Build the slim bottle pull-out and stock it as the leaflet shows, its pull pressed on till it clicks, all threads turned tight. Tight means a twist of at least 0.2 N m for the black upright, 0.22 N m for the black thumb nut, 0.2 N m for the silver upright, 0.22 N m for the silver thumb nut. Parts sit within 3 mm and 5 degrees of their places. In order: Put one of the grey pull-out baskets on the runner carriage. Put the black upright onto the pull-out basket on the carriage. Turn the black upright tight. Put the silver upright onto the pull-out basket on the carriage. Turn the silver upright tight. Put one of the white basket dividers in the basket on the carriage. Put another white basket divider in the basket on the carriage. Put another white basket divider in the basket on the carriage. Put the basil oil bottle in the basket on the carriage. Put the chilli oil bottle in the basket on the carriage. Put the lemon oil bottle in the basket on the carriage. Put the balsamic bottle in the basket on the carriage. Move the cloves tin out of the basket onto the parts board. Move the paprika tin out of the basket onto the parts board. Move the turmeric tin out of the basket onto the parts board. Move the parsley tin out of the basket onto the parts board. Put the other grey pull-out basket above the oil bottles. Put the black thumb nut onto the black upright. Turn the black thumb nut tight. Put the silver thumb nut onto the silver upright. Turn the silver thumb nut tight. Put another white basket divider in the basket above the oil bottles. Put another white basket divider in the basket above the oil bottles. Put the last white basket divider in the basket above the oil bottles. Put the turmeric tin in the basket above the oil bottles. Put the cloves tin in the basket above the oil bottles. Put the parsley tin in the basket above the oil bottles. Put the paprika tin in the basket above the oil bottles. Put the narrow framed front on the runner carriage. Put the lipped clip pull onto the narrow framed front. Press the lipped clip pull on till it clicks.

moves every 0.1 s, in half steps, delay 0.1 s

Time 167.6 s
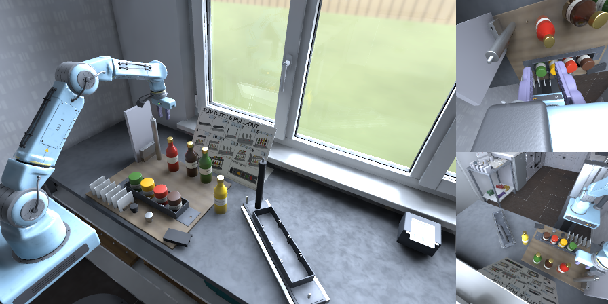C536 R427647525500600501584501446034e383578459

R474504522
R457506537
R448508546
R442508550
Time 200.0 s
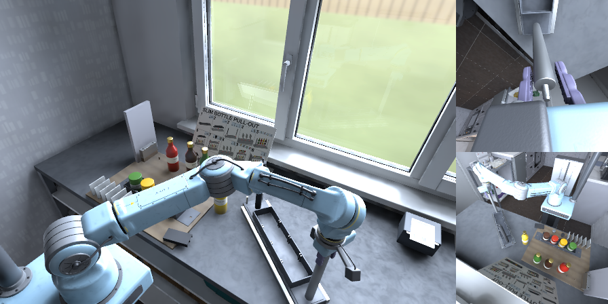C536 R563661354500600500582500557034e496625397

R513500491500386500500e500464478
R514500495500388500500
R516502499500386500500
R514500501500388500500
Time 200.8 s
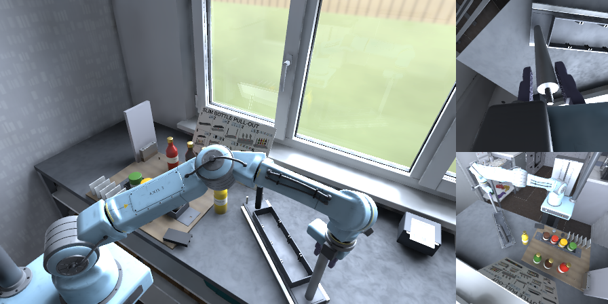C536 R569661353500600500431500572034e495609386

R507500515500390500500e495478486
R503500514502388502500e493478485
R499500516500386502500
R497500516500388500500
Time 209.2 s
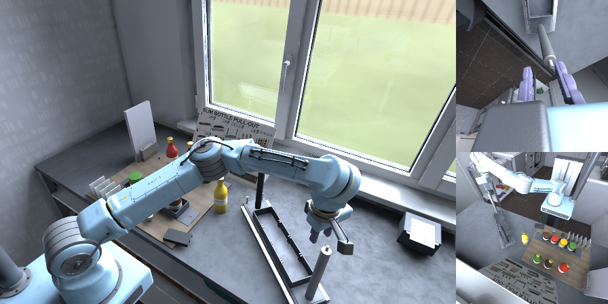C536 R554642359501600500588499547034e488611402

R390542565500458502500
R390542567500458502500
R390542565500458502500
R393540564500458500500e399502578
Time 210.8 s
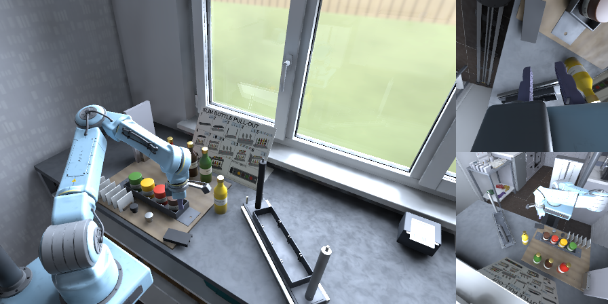C536 R460675415500600500482500598034e387614449

R395538562500460500500
R397538562500460500500e376544450
R395538564500460502500e378544442
R397538564502460502500e391542437
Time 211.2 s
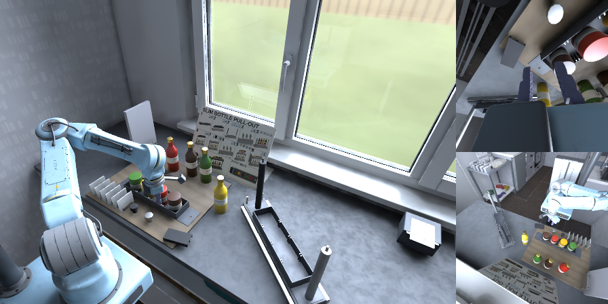C536 R437684429501600500453500588034e356623441

R399538564502460500500
R399538564500460500500
R403536560500462500500
R411532555502466500500
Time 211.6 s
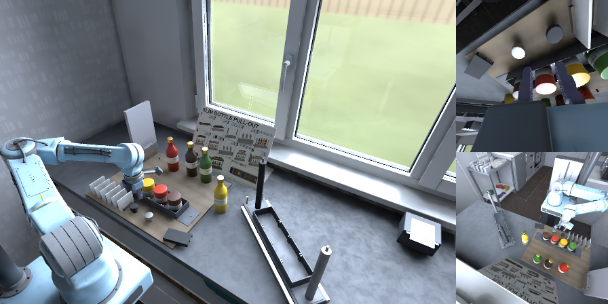C536 R413692443500600500428501570034e334633426

R432524543502474502500
R455516531500482502500
R479508516500490500500
hold
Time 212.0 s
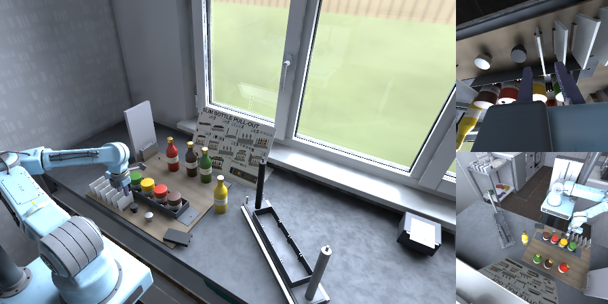C536 R398698452500600500416500554034e325638417

hold
hold
hold
hold
hold
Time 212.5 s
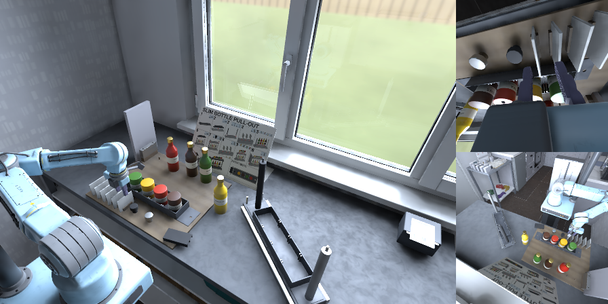C536 R397698453500600500415500552034e324638416

R500500500500500500480
hold
hold
hold
hold
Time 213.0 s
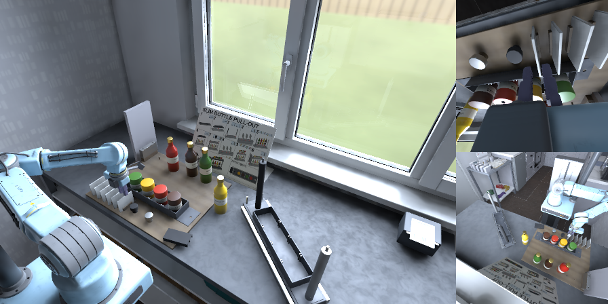C536 R397698453500600500415500552014e325638416

hold
R500510500
R498526500500502500500
R498534500
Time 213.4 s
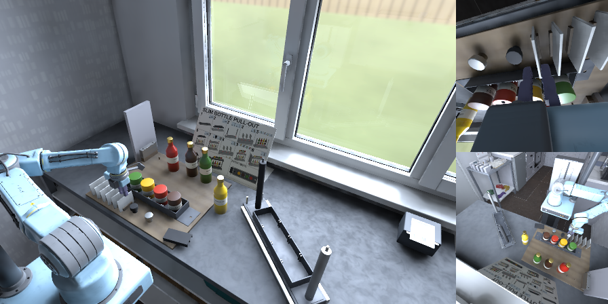C536 R397700453500600500415500552014e324639416

R498534502
R498528502
R496518504
R496508502
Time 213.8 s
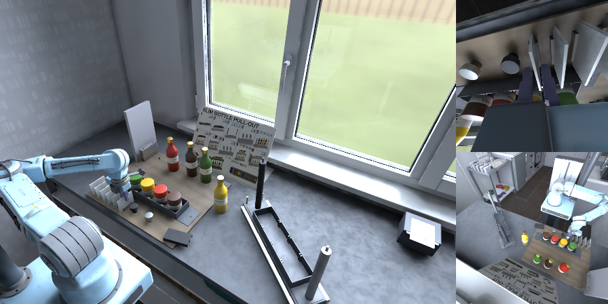C536 R396707453500600500415500553014e324645416

R498504502
hold
R500500500
hold
R500500500500500500486
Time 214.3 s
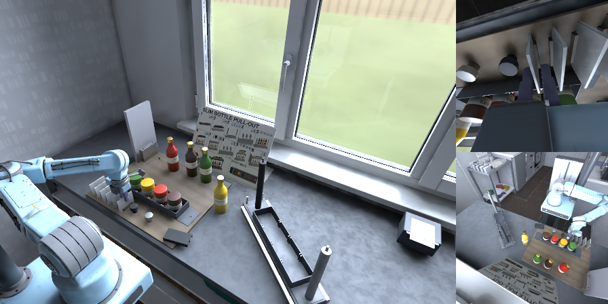C536 R396707454500600500415500553014e324647416

hold
hold
hold
hold
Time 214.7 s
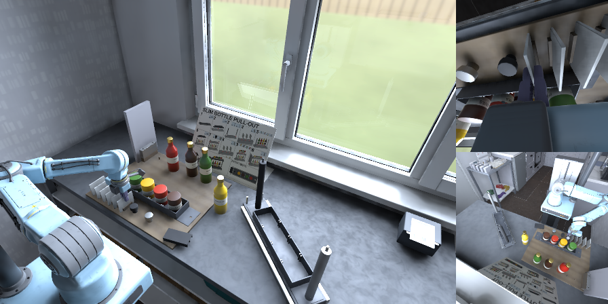C536 R395707454500600500415500553003e324647416

hold
R502490498e498498500
R502474496
R506450496
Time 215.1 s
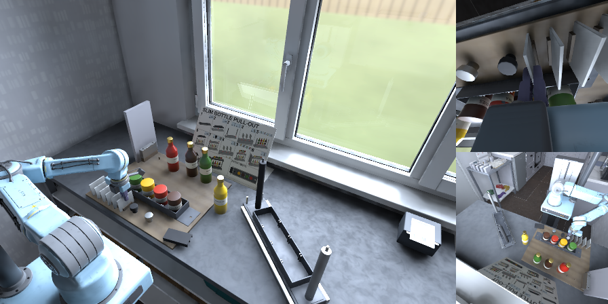C536 R395707454499600500415499553003e324646416

R510428497500498500500
R531418492500486500500
R561420485500470500500
R592436479498456500500
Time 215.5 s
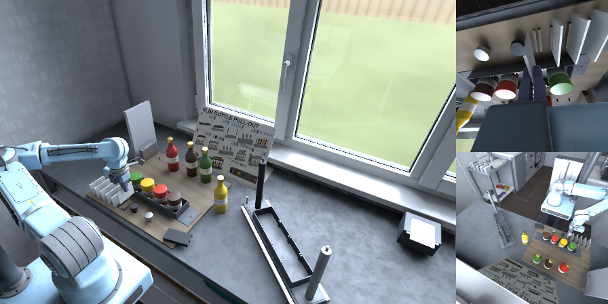C536 R400690452500600501411500546003e326632417

R608466475498448500500e585426563
R617486473500444500500
R621498474500442500500
R621502472500442500500
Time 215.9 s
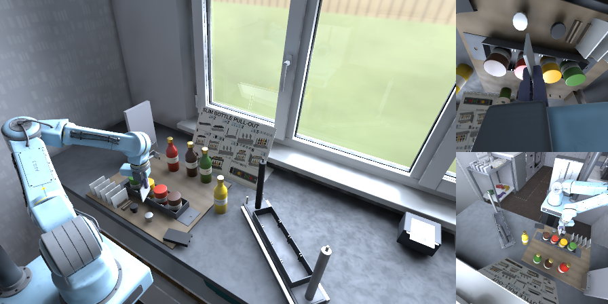C536 R425683447500600501400500508003e344614430

R619504473500440498500
R619504473500442498500e625466542
R619502473500442500500e632470533
R619504473500442500500
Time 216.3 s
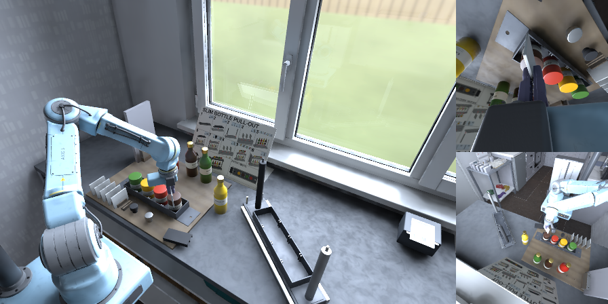C536 R452684441500600501407500464003e372604441

R621504474500442500500
R618506475500442500500
R621506474500440498500e631488496
R621506474500442498500e623496490
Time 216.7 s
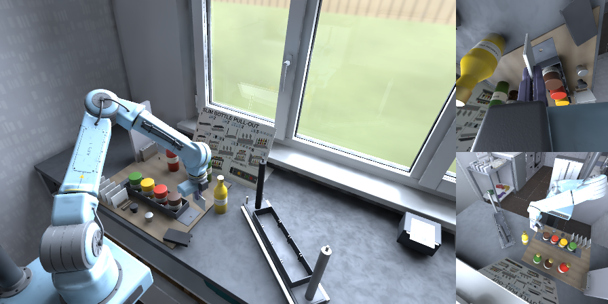C536 R479685435500600501431500427003e403597444

R621506474500442498500e624498482
R618508475500442500500e621502474
R621508474500442500500e619506467
R621508474500442498500e615512461
